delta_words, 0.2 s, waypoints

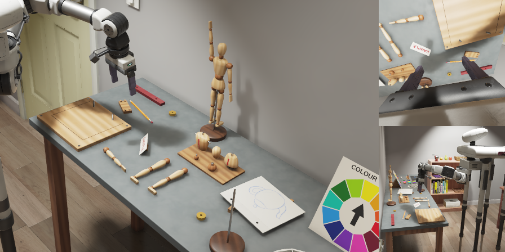R -169 850 1549, 10 99 10, -65 -1 76, 95. Base. Camera 1056, 3 54 84, 100 -6 0

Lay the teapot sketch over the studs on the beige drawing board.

R right 37 down 13 near 41 tipaway 8 cw 8 tipright 7 close 2 B500500500
